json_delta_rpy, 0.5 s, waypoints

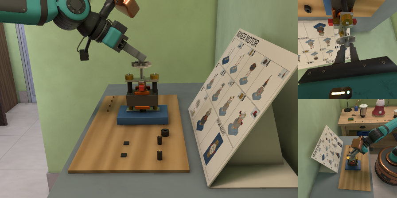R 712 309 204, 77 21 -60, -27 96 0, 15. Camera 691 -532 379, 5 94 -34, 100 -6 -3

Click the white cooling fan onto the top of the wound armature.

{"arm": {"position": {"x": -0.4, "y": 1.1, "z": -10.7}, "rotation": {"roll": 0.1, "pitch": -0.2, "yaw": 0.0}, "grip": 0.00}}
